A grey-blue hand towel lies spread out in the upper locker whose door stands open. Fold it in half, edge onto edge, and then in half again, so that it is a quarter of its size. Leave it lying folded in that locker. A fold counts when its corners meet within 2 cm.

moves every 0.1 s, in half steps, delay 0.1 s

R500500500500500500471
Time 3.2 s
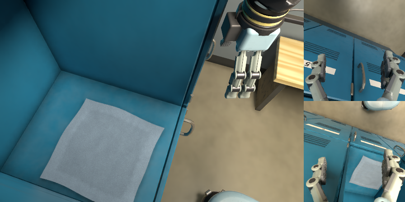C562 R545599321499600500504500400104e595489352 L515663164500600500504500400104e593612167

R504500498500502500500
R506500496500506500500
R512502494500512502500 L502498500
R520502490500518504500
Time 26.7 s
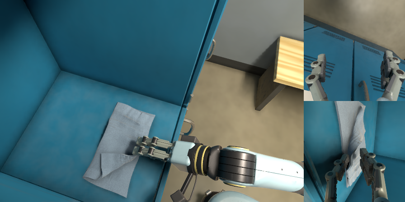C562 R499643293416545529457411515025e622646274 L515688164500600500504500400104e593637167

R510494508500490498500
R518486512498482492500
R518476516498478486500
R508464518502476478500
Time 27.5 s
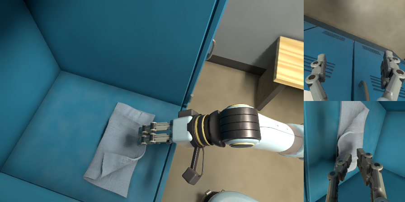C562 R500635298422562510437422497012e612645298 L514688164500600500504500400104e593637167

R488496502512464490500
R484500502512464490500
R482502500512464490500
R482502500510464488500
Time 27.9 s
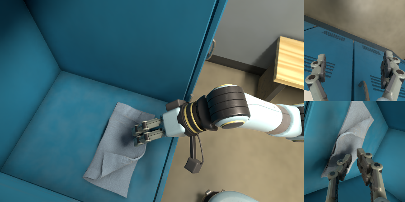C562 R497635298427568496435429473012e605641309 L515688164500600500504500400104e593637167

R484502498510464488500
R482502498512464490500
R482504498512464490500
R482504498512464490500
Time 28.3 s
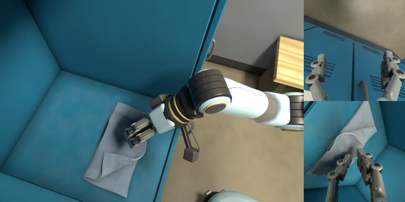C562 R493636297436575485439438450012e597637315 L515688164500600500504500400104e593637167

R482504498510464488500
R480504496510464488500
R480502496512464490500
R482504496512464490500
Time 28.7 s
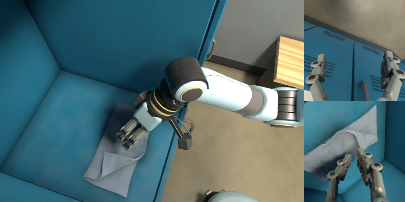C562 R489637297447582477450448430012e588632316 L515688164500600500504500400104e593637167

R482504496512466490500
R482504498512466488500
R482504498512464488500
R482502498512464490500
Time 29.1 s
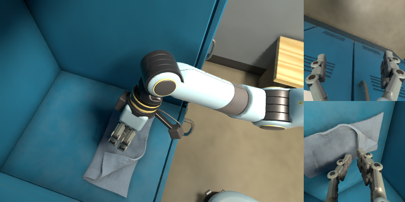C562 R485638296461588473466459415012e578627312 L515688164500600500504500400104e593637167

R484502500512464490500
R484504502512466490500
R484504504512466490500
R486502504512464488500
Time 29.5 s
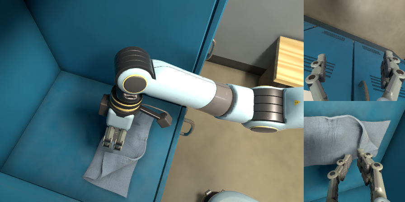C562 R481640297476593473487469406012e569619308 L515688164500600500504500400104e593637167

R488502504512464488500
R488502504512466490500
R488502506512466490500
R488502506510466490500
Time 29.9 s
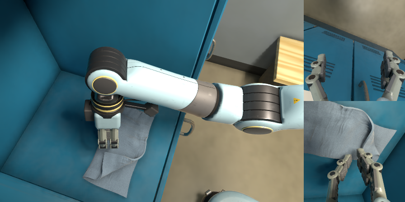C562 R478641298491597477510478403012e560610304 L515688164500600500504500400104e593637167

R488504506510466490500
R492506504510474492500
R494508502508482496500
R498516502504490498500
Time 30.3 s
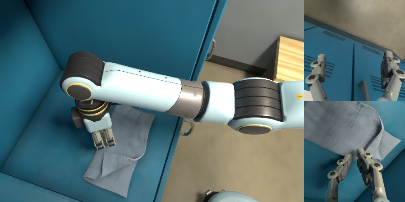C562 R475642299502599484529484406012e553599300 L514688164500600500504500400104e593637167

R498524502
R498528502
R500524500
R502512500
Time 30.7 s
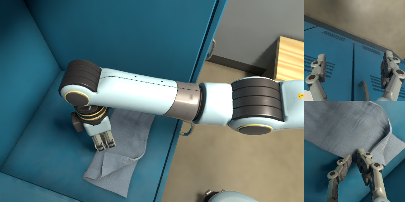C562 R474647299503599485532485407012e552597299 L515688164500600500504500400104e593637167

R502504500
hold
hold
R500502500
hold
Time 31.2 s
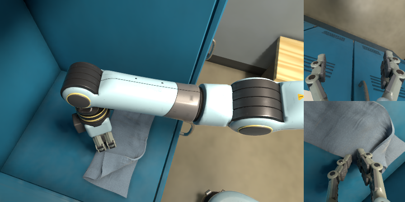C562 R475648299503599485532485407012e552598299 L515688164500600500504500400104e593637167

hold
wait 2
R502502500
R502504500
hold
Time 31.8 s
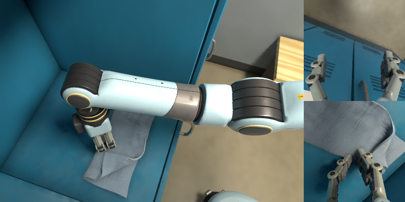C562 R475649299503599485532485406012e552598299 L515688164500600500504500400104e593637167

R500502500
hold
hold
R502502500
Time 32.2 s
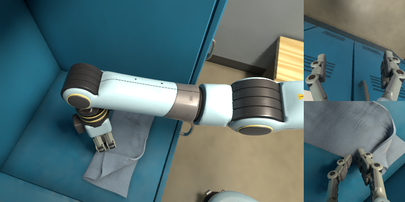C562 R474649299503599485532485406012e552598299 L515688164500600500504500400104e593637167

R502504500
hold
hold
hold
R504502490500500500540
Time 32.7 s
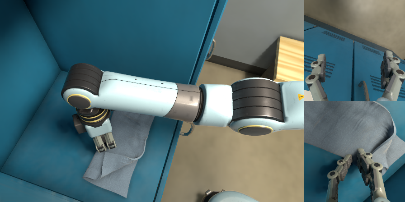C562 R475649299503599485532485406012e552598299 L515688164500600500504500400104e593637167

R506500482502500502540
R508500478506500502540
R508502478508500502540
R508502478508500502540
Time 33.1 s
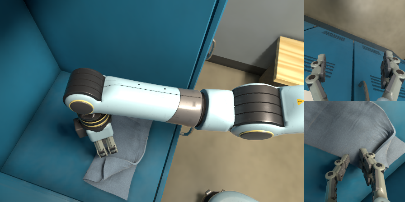C562 R475649296502599487532487406030e553601297 L515688164500600500504500400104e593637167

R506502480508500502540
R506504480506500502540
R508504480506500502529
R508506480
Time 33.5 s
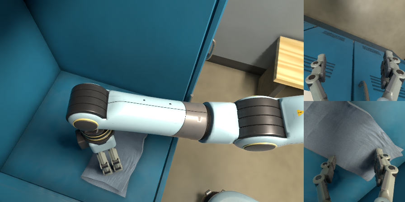C562 R477649292500600493532493406086e555605293 L515688164500600500504500400104e593637167

R506506482502500500500
R504504488
hold
R502502498500500500500
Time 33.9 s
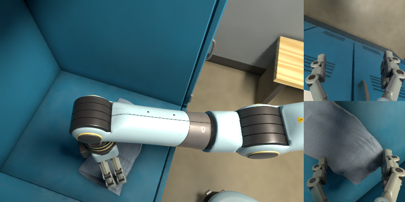C562 R478650288499600495532496405102e557608291 L515688164500600500504500400104e593637167

hold
hold
R502498498504500502500
R502494496508500502500
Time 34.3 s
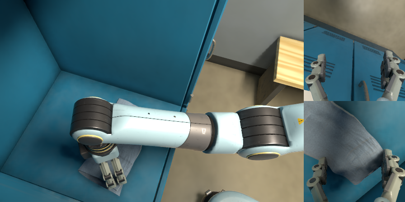C562 R478650288499600496532496405102e557608290 L515688164500600500504500400104e593637167

R504490490512502504500
R508486484514502506500
R514484480512502504500
R516480482506506504500
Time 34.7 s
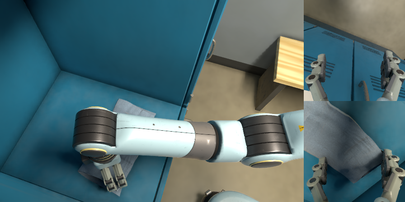C562 R479649286496600504531505405102e559611286 L514688164500600500504500400104e593637167

R514474496498516506500
R512470512492526508500
R512474524494532512500
R511486528498534516500
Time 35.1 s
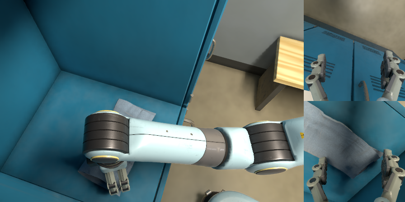C562 R482643285492600504521506402102e562614285 L515688164500600500504500400104e593637167

R513494528498534516500
R513496532500534516500
R515496534500536518500
R515496532500536518500
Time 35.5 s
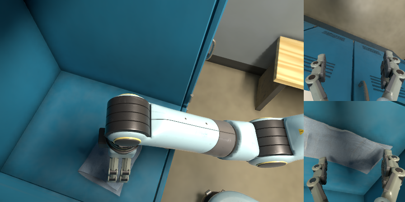C562 R485641291481598505495504400102e567621290 L515688164500600500504500400104e593637167

R513498530500532516500
R511498526500528514500
R510498520500520510500
R508498514502514506500
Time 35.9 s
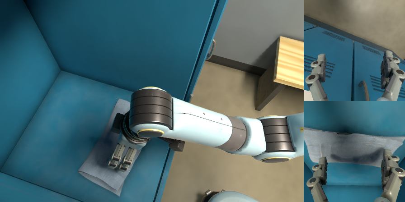C562 R488640298470595510471501404102e574627293 L515688164500600500504500400104e593637167

hold
hold
hold
hold
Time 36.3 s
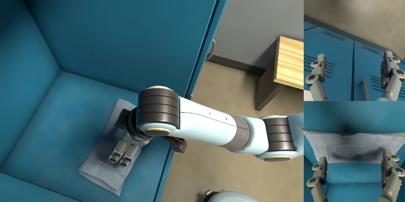C562 R489640299468594513465501406102e575628294 L515688164500600500504500400104e593637167

R500504502498504502460
R502510504498508504460
R502518508498512506460
R502522508498514506460
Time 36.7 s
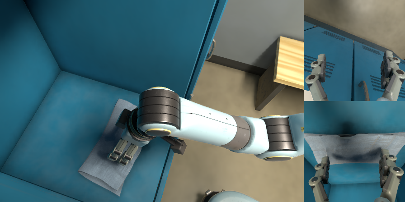C562 R489642300467593513462499408090e576629294 L515688164500600500504500400104e593637167

R504524506498510504500
R504524504
R502522502
R500520500
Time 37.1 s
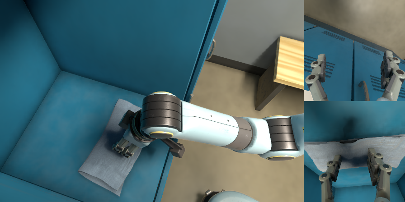C562 R489647301465593514456497410056e579631295 L515688164500600500504500400104e593637167

R500512500
hold
hold
R504508504500500498515
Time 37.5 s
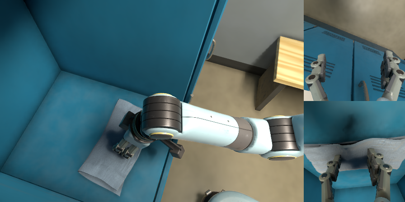C562 R489648301465593513457496410055e580631295 L515688164500600500504500400104e593637167

R506508508
R506508510
R504506508502500500500
hold
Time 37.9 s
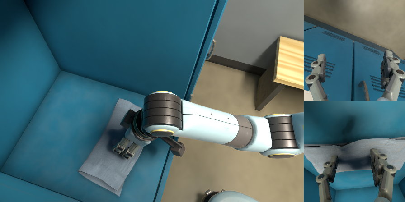C562 R489648302465593513457496410069e580632297 L515688164500600500504500400104e593637167

R502506504
hold
hold
R502506504500500500508
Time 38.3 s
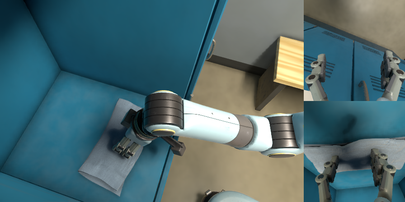C562 R490648303465593513457496410069e581632297 L515688164500600500504500400104e593637167

R504506506
R504506508500500500500
hold
R502504504
